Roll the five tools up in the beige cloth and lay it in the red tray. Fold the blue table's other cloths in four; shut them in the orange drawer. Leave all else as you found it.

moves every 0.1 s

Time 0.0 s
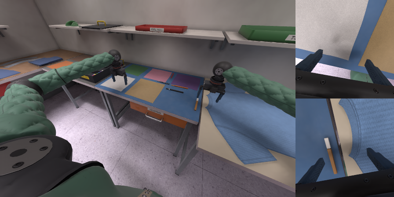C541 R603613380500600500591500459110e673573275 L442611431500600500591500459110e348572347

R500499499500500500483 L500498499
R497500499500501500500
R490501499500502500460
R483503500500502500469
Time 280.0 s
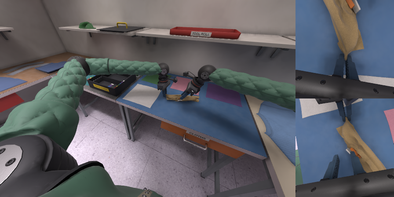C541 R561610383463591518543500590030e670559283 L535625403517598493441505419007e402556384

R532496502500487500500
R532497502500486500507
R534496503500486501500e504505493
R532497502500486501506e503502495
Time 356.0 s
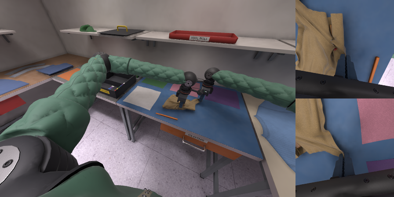C541 R602629393495600493546509588002e666561287 L558624373503600501451502413002e433552391

hold
hold
R504499501 L495500496497498500500
R501500499 L496500497496497498500
R498500498 L496501499495495495500
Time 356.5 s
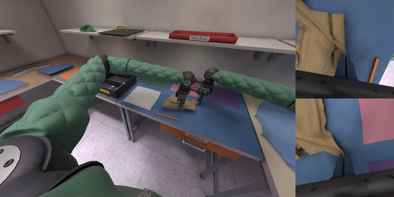C541 R601630393496600493546508588002e666561287 L558624373506600499453502412002e431553391

R496500497 L498501499494494492500
R496500498 L499501500494494491500
R497499499501501499510 L499501500494495492500e485513497
R499499499501500499508 L500501500495496494500
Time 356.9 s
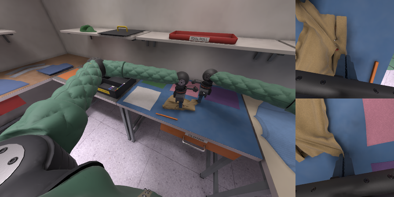C541 R599631392496600494547507588002e666563287 L559626373519598492460500408002e424560389

R501499499500500499516 L500501500497497495500
hold
R500498500
hold
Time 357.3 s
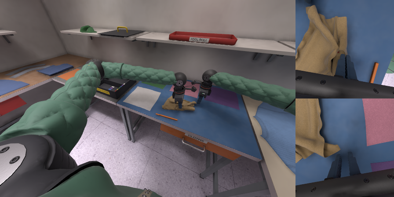C541 R600632392497600493547507588018e666562287 L559627373523597491462500408002e421561389

R500497499
R501492499
R502487498501500500507
R502483495501500501500
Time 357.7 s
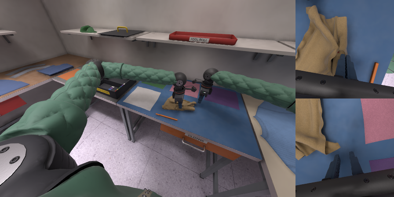C541 R601629391497600494547506588025e666561286 L559627373523597491462500408002e421561389

R500483491501499502506
R495487485503497506500
R490493480506495509506
R488497477507494510500
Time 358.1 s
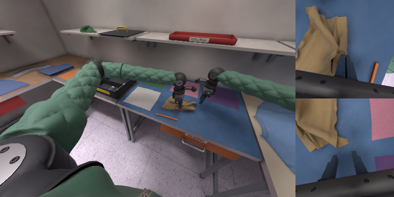C541 R598625385488599500542505591037e671562280 L559627373523597491462500408002e421561389

R487497477507494511506
R486497477506494511500e512513477
R486497478506494511505e511512479
R487497479506494510500 Le503503501
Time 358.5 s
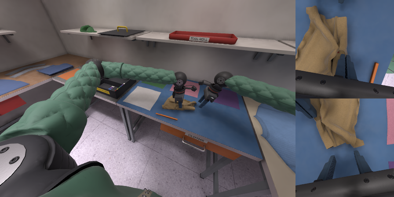C541 R592622376473596507533502594048e677564269 L559625374523597491462500407002e421560389

R489498482505495509500
R491496486504496507500
R493499489502497505500
R496498495501499502500
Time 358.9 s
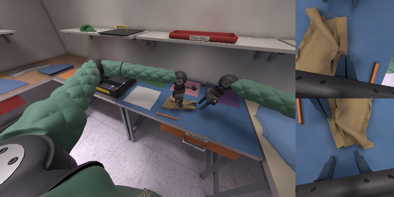C541 R589621371464593510528500596048e680568261 L559625374522597491462500407002e421559389

R498499498500500501503
R499499499500500500500
hold
hold
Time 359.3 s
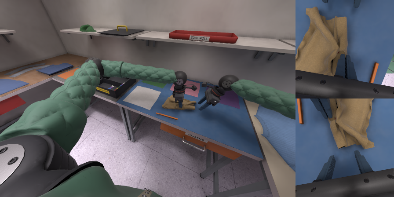C541 R589621371464593510528500596051e680568261 L559625374522597491462500407002e421559389

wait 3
R498499500
hold
hold
R499498500
hold
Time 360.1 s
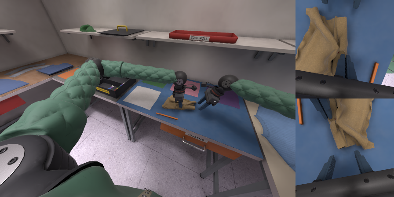C541 R589621371464593510528500596051e680568261 L559625374522597491462500407002e421559389

R499499500500500500493
R499502500500498500500
R499505501500495499483
R500508502500493498500
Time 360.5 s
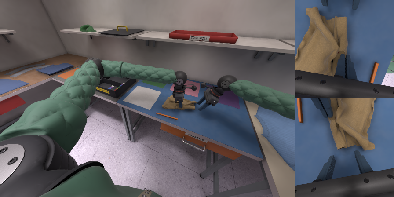C541 R589623371464593509523500597051e680569262 L559625374522597491462500407002e421559389

R500510503500492498473
R499510503500491498500
R497509503500491498500
R494506502
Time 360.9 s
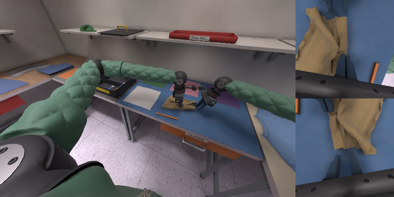C541 R588628373466594504511500599024e678570265 L559625374522597491462500407002e421559389

R490504501e493502512
R487501501
R485500501
R486500500
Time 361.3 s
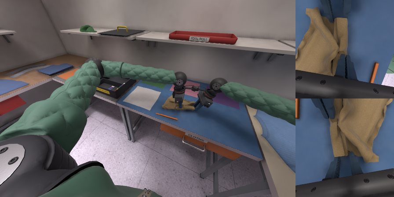C541 R583630374466594504511500599024e676572269 L559626374523597491462500407002e421560389

R486499501
R487498501
R488498501500499500500
R491498500
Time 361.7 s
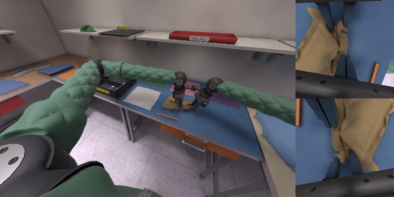C541 R578630374466594504511500599024e674572272 L559626374523597491462500407002e421559389

R494499500500500500500
hold
hold
hold
R503499498
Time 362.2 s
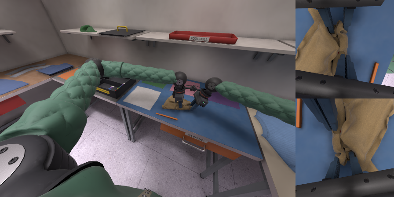C541 R577630374466594504511500599024e674572273 L559626374523597491462500407002e421559389

R507499498
R510499497
R512498497
R510498498
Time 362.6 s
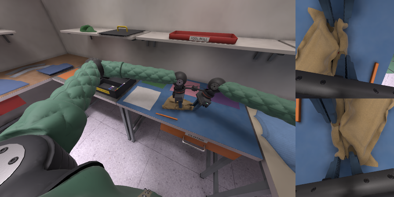C541 R582630373466594504511500599024e675572270 L559626374523597491462500407002e421559389

R506499499
R502499499
hold
R500498499500500500493
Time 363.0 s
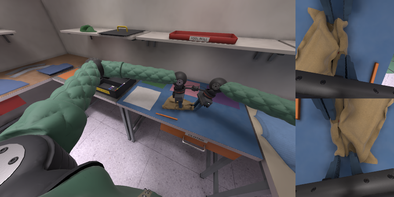C541 R583630373466594504511500599024e676572269 L559626374523597491462500407002e421560389

hold
hold
hold
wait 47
R498499500
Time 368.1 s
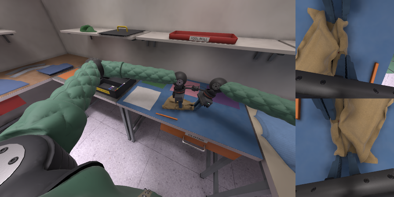C541 R583630373466594504511500599017e676572269 L559626374523597491462500407002e421560389

R496499500
R494499500e496500508
R492498500
R491498500
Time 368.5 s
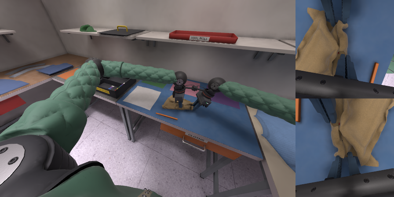C541 R581629374466594504511500599017e675571270 L559625374523597491462500407002e421559389

R491498500
R492499500
R492498500
R492498500
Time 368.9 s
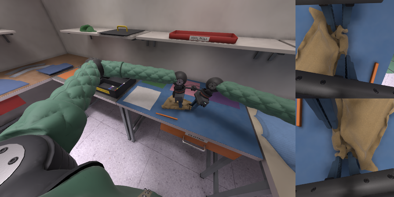C541 R578629374466594504511500599017e674572272 L559625374522597491462500407002e421559389

R493499500
R495499500
R496499499
hold
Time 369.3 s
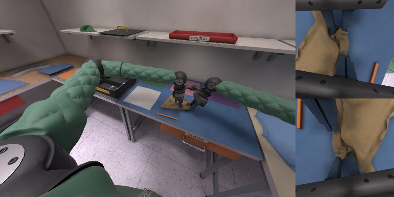C541 R576629374466594504511500599017e674572273 L559625374522597491462500407002e421559389

R497499499
hold
hold
hold
R502499499
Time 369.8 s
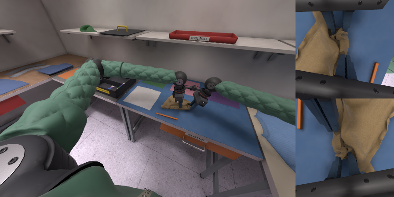C541 R576629374466594504511500599017e674572273 L559625374522597491462500407002e421559389

R505499499500500500503
R510498498
R513497498500500500507
R514495497
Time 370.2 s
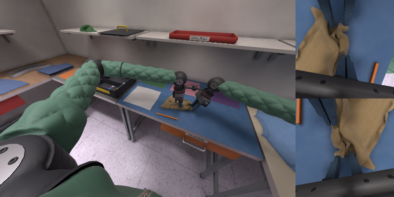C541 R581629374466594504511500599024e675572271 L559625374523597491462500407002e421559389

R512494497500502500515
R509490496500505499500
R507487495500507498512e502492497
R505486495500507498500
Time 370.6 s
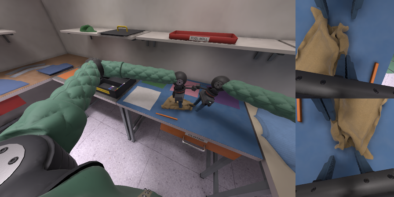C541 R585626372468595506518500598051e677570267 L559626374523597491462500407002e421560389

R503488496500506498505
R502492497499505499500
R501493498499503499500
R501495498
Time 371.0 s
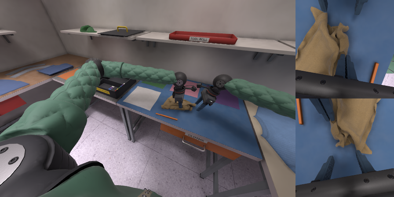C541 R586623371470595507524500597056e678568266 L559626374523597491462500407002e421560389

hold
hold
hold
R497499499500501499495
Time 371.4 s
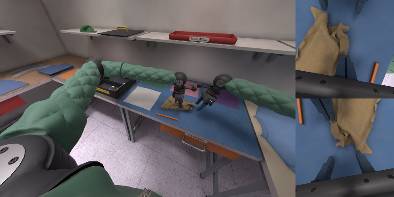C541 R586623371470595507524500597056e678567266 L559626374523597491462500407002e421560389

R494500499500502499487
R491501499500503498500
R489501498499504497484
R488501498499504497500
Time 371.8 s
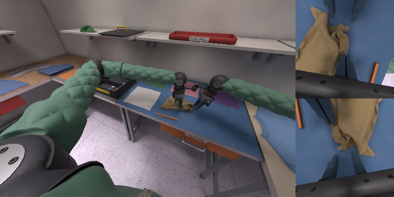C541 R582624371474596508529500596034e677567268 L559626374522597491462500407002e421560389

R488501499499504497496
R490502499500503497500
R490504500500502498500
R492505500
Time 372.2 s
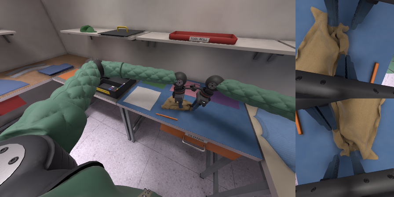C541 R578626371477597508533500595030e675567272 L559626374523597491462500407002e421560389

R493506501
R496505500
R497503500e497501506
Re497500505
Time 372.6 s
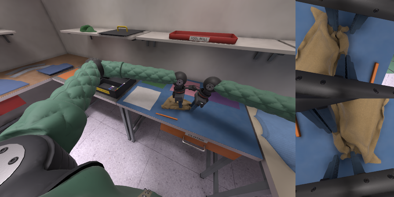C541 R577627371477597508533500595030e674567273 L559625374523597491462500407002e421559389

hold
hold
hold
hold
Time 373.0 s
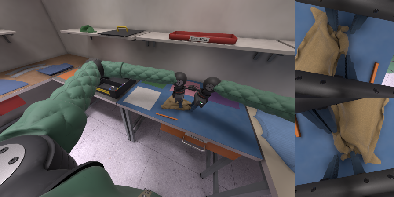C541 R577628371477597508533500595030e674567274 L559626374523597491462500407002e421560389

R500498500500500500493
R500499501500500500487
R500499501
R500498501500500500485
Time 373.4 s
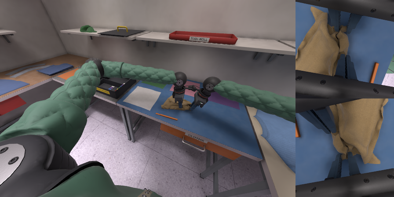C541 R577628372477597508533500595011e674568274 L559626374523597491462500407002e421560389

R501498501
R501498501500500500496
hold
R500498501500500500495
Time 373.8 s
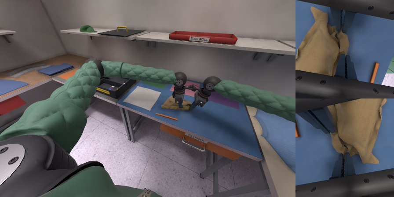C541 R577628372477597508533500595003e674567274 L559626374523597491462500407002e421560389

hold
R500498501
hold
hold
hold
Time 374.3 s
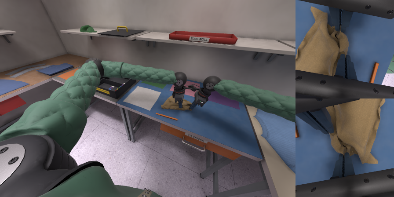C541 R578627373477597508533500595003e674567274 L559626374523597491462500407002e421560389

R500496497
R500493494
R500490492
R500489490
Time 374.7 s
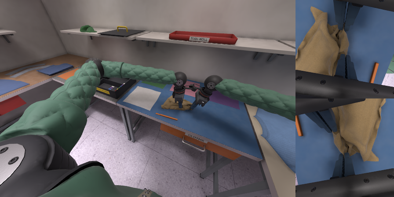C541 R578625371477597508533500595003e675567273 L559626374523597491462500407002e421560389

R499492487
R498496486
R497500486
R496501485
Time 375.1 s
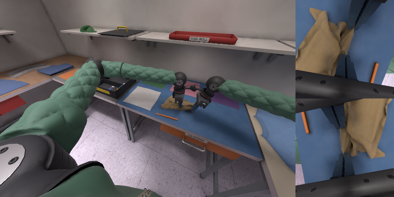C541 R577624365477597508533500595003e676566270 L559626374523597491462500407002e421560389

R496502485
R496502486
R497501490
R498500493
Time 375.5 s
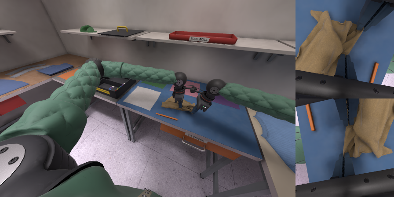C541 R576625361477597508533500594003e678567267 L559626374523597491462500407002e421560389

hold
R499499498
hold
hold
L499499500500500500510
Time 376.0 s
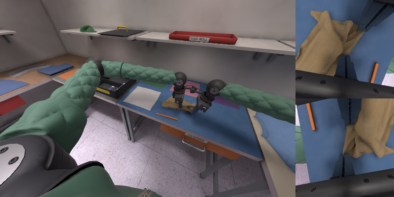C541 R576625360477597508533500594003e678567267 L559626374523597491462500408002e421560389

L499499500500500500508
hold
hold
L500499499500500500509
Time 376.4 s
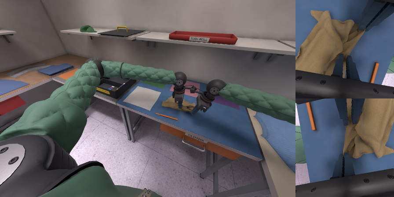C541 R576625360477597508533500595003e678567267 L559626374523597491462500408009e421560389

hold
hold
L499499499
hold
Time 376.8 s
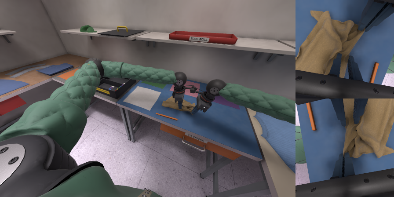C541 R575625360477597508533500595003e678567267 L559626374523597491462500408018e421560389

L498494500
L496487500500500500509
L492482502
L487481504500499499508
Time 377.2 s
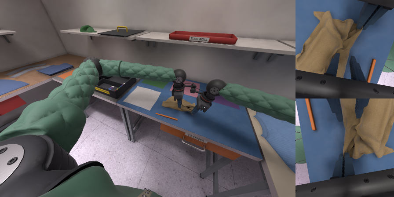C541 R575625360477597508533500595003e678567267 L556621375523597491462500407035e419558389

L480486507500499498500
L475494507499499497509
L471499508498499497500
L470500509498499497508
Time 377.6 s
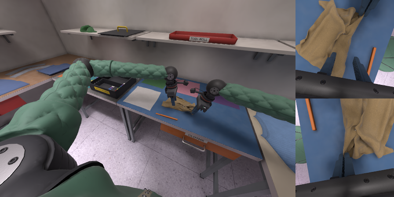C541 R576625360477597508533500595003e678567267 L546619378527596489464500407052e407558386

L472500509499499497500
L471500509499499497508
L472500508499499497500e470503488
L472500508499498497507
